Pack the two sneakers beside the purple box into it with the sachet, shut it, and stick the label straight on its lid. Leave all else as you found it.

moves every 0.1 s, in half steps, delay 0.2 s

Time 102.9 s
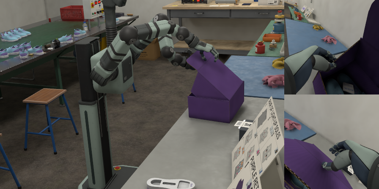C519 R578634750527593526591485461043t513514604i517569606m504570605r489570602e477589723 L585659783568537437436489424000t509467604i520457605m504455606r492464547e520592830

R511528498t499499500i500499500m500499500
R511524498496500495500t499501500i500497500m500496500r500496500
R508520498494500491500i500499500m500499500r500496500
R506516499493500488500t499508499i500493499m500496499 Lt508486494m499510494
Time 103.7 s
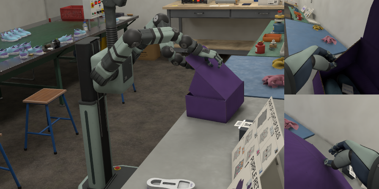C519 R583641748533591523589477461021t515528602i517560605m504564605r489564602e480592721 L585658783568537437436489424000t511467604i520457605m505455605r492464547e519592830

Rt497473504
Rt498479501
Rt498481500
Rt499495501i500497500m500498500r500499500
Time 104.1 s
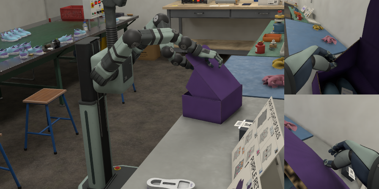C519 R584641747537591522588474462029t513521604i517563606m504563605r489564602e480592721 L585659783568537437436488424000t511466604i520457605m505455605r492464547e520592830

R497502501t499503501i500494500m500495500r500495500
R499492494t499503500i500494500m500495500
R500472486t499504500i500495500m500495500r500495500
R499456476t500504499i500496499m500498499r500496500
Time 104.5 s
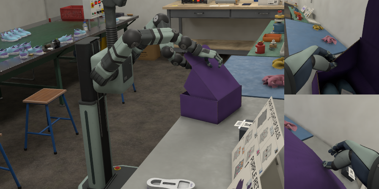C519 R584641748536591522589474462029t514519605i517560606m504561605r489562602e480592721 L585659783568537437436488424000t512466604i520456605m505455605r492464547e519592830

R486454463502502501500t501513497i500493498m500497499
R468466451502506504500t500501500i501500500m500499500r500499500
R443478437504510505500t500501500i500499500
R427488429504512505500t499495502i500503501
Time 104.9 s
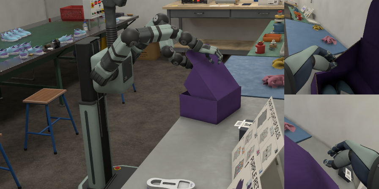C519 R583634742536591522589475461017t513525604i517553605m504557605r489556602e477591720 L585658783568537437436488424000t512466604i520456605m505455605r492464547e519592831

R420494425505512508500
R420496425505512508500t500498500e437506450
R421500430505512508500e439510454
R422506443503514509500e444508464
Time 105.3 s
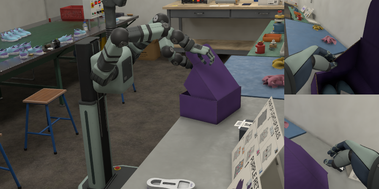C519 R570631727534592522586479454019t512524605i517555605m504556605r489556602e464588711 L585658783568537437436489424000t513466604i520456605m505455605r492464547e519592831

R426520467505516510500
R433536493507516512500
R438554519507518512500
R439568539506520513500
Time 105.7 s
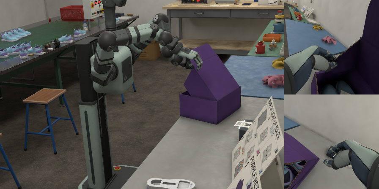C519 R553633715530593522582486444020t513523604i517555605m504556605r489556602e451590702 L585658783568537437436489424000t513466604i520456605m505455605r492464547e519592831

R440574552506522513500
R442576553507522514500
R442576553509522513500
R444576554509520513500
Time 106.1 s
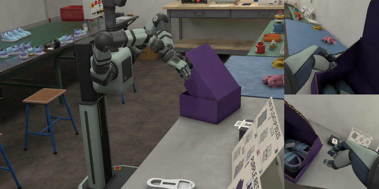C519 R540646721525594522574496432020t513523604i517555605m504556605r489556602e448590702 L585658783568537437436489424000t513466604i520456605m505455605r492464547e519592831

R454574556507520512500
R468570558507518512500
R491564563506514509500
R510558566504510505500
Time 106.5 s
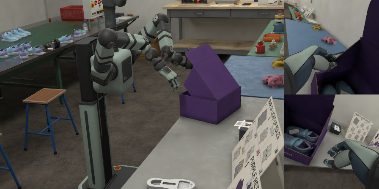C519 R529663732521595524562506422020t513523604i517555605m504556605r489556602e454587707 L585658783568537437436489424000t513466604i520456605m505455605r492464547e520592830

R523554567502506504500
R531552567502504504500e585520560
R531546556502504504500e575526550
R529540540502504501500
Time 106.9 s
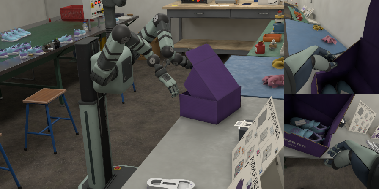C519 R529676745518595525555511417020t513523604i517555605m504556605r489556602e470586720 L585658783568537437436489424000t513466604i520456605m505455605r492464547e519592830

R528528516 Lt506486495i498506498m500509495
R524516492500500500500
R520506480500496500500
R516502475500492500500
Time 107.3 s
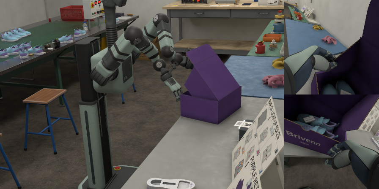C519 R536685754517595525553513416020t513523604i517555605m504556605r489556602e482591729 L585658783568537437436488424000t513466604i520456605m505455605r492464547e520592830

R515498476500492500500
R515498476500492500500
R516498479500492500500
R516498479500492500500m499500500
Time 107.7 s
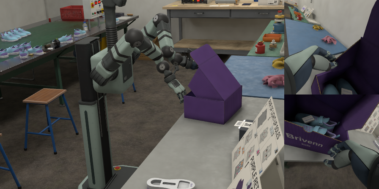C519 R540686749515595526556513418020t513523604i517555605m504555605r489556602e482593725 L585658783568537437436488424000t514467604i519457605m507456605r492464547e519592830

R516498479500492500500
R515498481501492498500 Lt504485494i499504498
R511498486501494498500
R505500492500496500500m500501501
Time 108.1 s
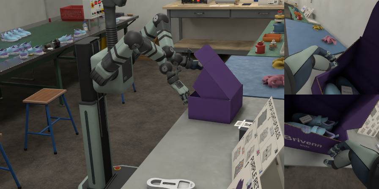C519 R544686745514595527561513422019t513523604i517555605m503555605r489556602e481594720 L585658783568537437436488424000t514467605i519457605m507456605r492464547e519592830

Rm501502501
R500498500
hold
Rm500501500
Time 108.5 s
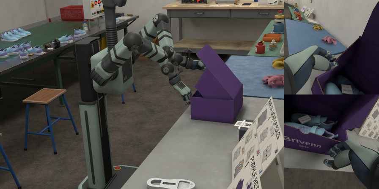C519 R546686743513595528563513424019t513523604i517555605m503555606r489556602e481595718 L585658783568537437436489424000t514467605i519456605m507456605r492464547e519592830

Rt500498501i500502500m500503500r500501500 Lt503481492i499505497m498509495
R493492500t500495500i500506500m500507499r500505500 Lt504473487i498510496m497513493
R484486495t500492500i500509500m500511499r500508500 Lt504472485i498510495m497514492
R474472485t500490500i500510500m500514499r500510500
R466458476498498499500t500489500i500510500m500516499r500510500 Li499509496
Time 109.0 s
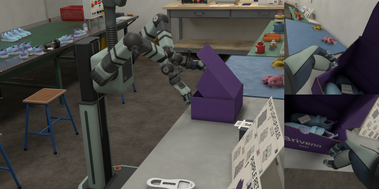C519 R545685742513595528563514424024t513521605i517557605m503558605r489558602e480595717 L585658783568537437436489424000t514467605i519457604m507456605r492464547e519592830

R467438462499494497500m500506500e431484456
R472420451499490494500m500500501e416490446
R475410446500488493500m500496501e409492449
R476408444500488493500e411498457
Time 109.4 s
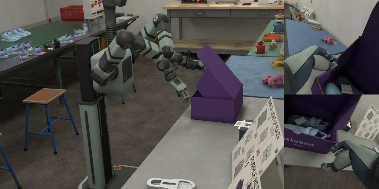C519 R540677737514595528565512425050t512510605i517569606m503574604r489570602e470591712 L585658783568537437436489424000t513467604i520457604m506456605r492464547e519592830

R479408444500488493500
R480406442500488493500e428516463
R484406447499488494500e451528461
R493410452499488494500e472526470
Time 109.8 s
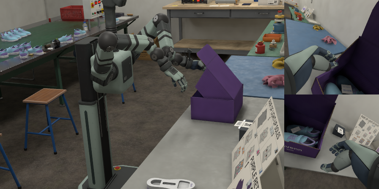C519 R535657725517594529572509431050t512508604i517570605m503571605r489571602e450591702 L585658783568537437436489424000t513467604i520457605m506456605r492464547e519592830

R512412463498488492500e491508492
R530410472498488492500
R546410484498488492500
R559410490498486492500
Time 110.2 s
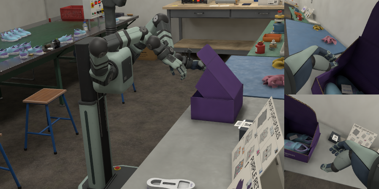C519 R535638714519593530578504438050t512508604i517570605m503571605r489571602e442595696 L585658783569537438436489424000t513467604i520457605m506456605r492464547e520592830

R566412493498486492500
R565416494498488492500
R562422504498490492500
R561434516498490492500
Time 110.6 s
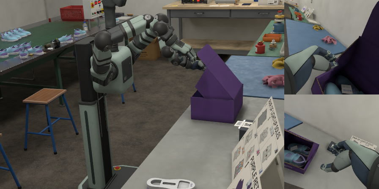C519 R547619711521593532584500446050t512508604i517570605m503571605r489571602e450589703 L585658783568537437436489424000t513467604i520457605m506456605r492464547e519592830

R559456538500490493500
R555476559500492493500
R549498579499494494500
R550510592500496496500
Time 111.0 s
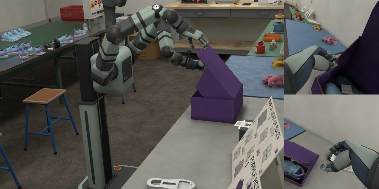C519 R561606714523592533588495453050t512508604i517571605m503571605r489571602e462585715 L585658783568537437436489424000t513467604i520457605m506456605r492464547e519592830

R549516598500494496500
R549518598500494496500
R549518598500496496500
R547518597499496497500
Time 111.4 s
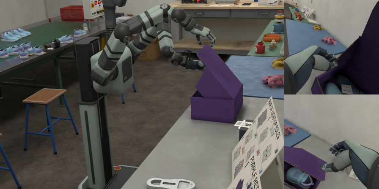C519 R572607732524591534590493457050t512508604i517571605m503570605r489571602e471585723 L585658783568537437436489424000t513467604i520457605m506456605r492464547e519592830

R545518596499496497500
R541518588500496496500
R529520573
R516522556
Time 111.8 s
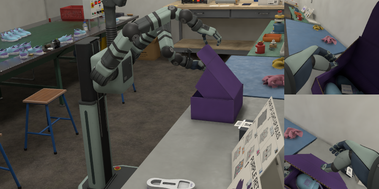C519 R582612753524591535591491460050t512508604i517571605m503570605r489571602e480587734 L585658783568537437436489424000t513467604i520457605m506456605r492464547e519592830

R502522534
R487522520
R479524510
R478524508499500497500
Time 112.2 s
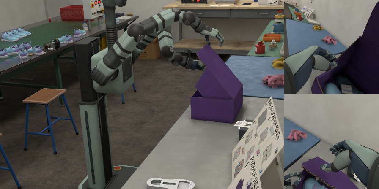C519 R587617765525590535591490461050t512508604i517570605m503570605r489571602e485589741 L585658783568537437436489424000t513467604i520457605m506456605r492464547e519592830

R481524507
R481526507498500496500
R487530506
R490534505498500496500
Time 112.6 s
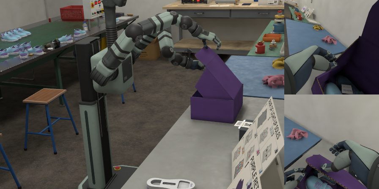C519 R583622767527590535591488461048t513509604i517570605m503570605r489571602e482588735 L585659783568538437436489424000t513467604i520457605m506456605r492464547e519592830

R495536504498500496500t498497500
R497534501498500496500
R500526500t497497500
R500518500498500499500
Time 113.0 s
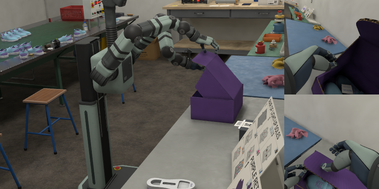C519 R581627768529589534591485461049t514509604i517570605m503570605r489571602e481589732 L585659783568538437436489424000t513467604i520457605m506456605r492464547e519592830

R498512499t497499500
R498506499498500499500t497500500
hold
hold
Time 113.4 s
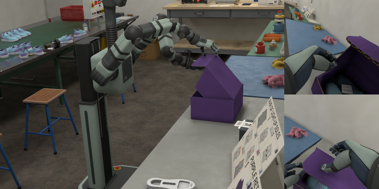C519 R582631768530589533591484461051t513507604i517570605m503570605r489571602e482590730 L585659783568537437436488424000t513467604i520457605m506456605r492464547e519592830

R498506499t498502500i500499500m500499500r500499500
R501512498498500499500t499505500i500498500
R504518498t500511500i500495500m500497500
R507522497499500497500
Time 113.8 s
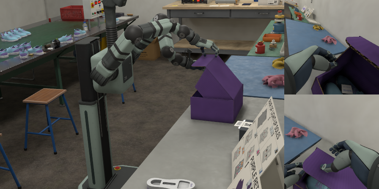C519 R582631768531589533591483461051t513507605i517570605m503570605r489570602e482590730 L585659783568537437436489424000t513467604i520457605m506456605r492464547e519592830

R509524497498502496500t499500500i500502500m500501500e517518492
R510524495t498497500e518518495
R512522493t497495500i500504500m500503500r500501500
R512520493
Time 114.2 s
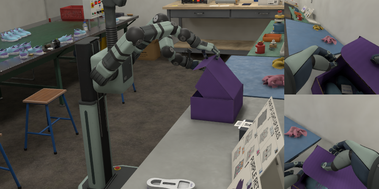C519 R583635767532589532590482461045t514511605i517568606m503569605r489570602e483591729 L585658783568537437436489424000t513467604i520457605m506456605r492464547e519592830

R513522494499500502500t497497499 Li497508497
R514522493501500503500t498501500i500499500m500498500r500498500
R513520491500500500500t499501500i500499500m500499500r500496500
R512518493498500496500t499508500i500496500m500498500r500495500
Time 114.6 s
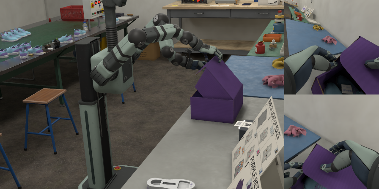C519 R586639766531589532590482461052t514506604i517571606m503571605r489571602e486594729 L585659783568537437436489424000t513467604i519456605m506456605r492464547e519592830

R510514495497500493500
R508512495497500491500t499508500r500499500
R506510494493500488500r500499500
R506508494493500488500
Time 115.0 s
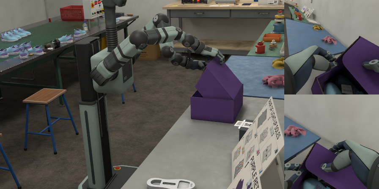C519 R588642765534589532590479461047t514509604i517567606m503569605r489566602e487596729 L585658783568537437436489424000t513466604i519456605m506456605r492464547e519592830

R505506496495502490500
R502506497497502493500r500499500
R501504498498500496500
Rt499507499i500496499m500496499 Lt504472486i499509496
